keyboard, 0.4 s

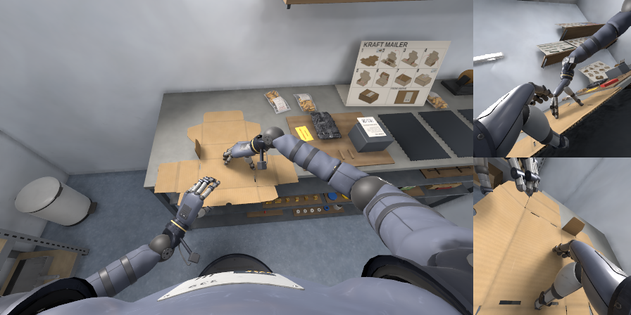R 12 664 411, -2 100 1, -97 -3 23, 96, tips 15 -13 123, 21 106 124, 4 107 125, -13 107 122, -28 104 102. L -81 615 259, 53 55 65, -20 82 -53, 88, tips 15 8 124, 21 -95 126, 4 -96 125, -12 -97 122, -27 -94 107. Base. Head -4 56. Camera 1500, 0 83 56, 100 0 0

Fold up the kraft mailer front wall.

R> f1 L> a3 r29 w44 k8 q5 j2 x17 thumb 0 -4 0
